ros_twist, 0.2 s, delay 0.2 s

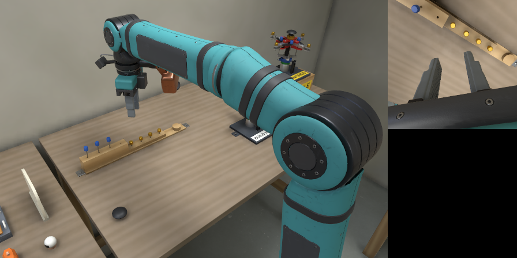R 686 4 1014, 0 0 -100, 68 -73 0, 34. Camera 0 378 1499, 60 -54 -59, -66 -76 2

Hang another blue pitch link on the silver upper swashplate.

twist: {linear: {x: 0.020, y: 0.071, z: -0.074}, angular: {x: 0.00, y: 0.00, z: 0.00}}
gripper: {position: 0.034}
